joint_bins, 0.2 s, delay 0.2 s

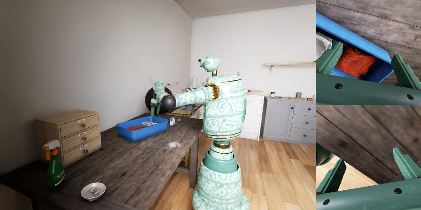R joints 71 54 -71 141 119 -124 71, 327 -201 137, -1 0 -100, 82 -58 -1, 86. L joints 85 56 -66 117 122 -122 -81, 477 262 214, 14 -1 -99, 0 100 -1, 88. Torso joints 277. Base. Camera -97 1429 539, 42 -89 -19, -90 -43 0

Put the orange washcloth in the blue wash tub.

128 128 128 128 128 128 127 224 127 148 126 150 133 133 145 226 128 128 128 128
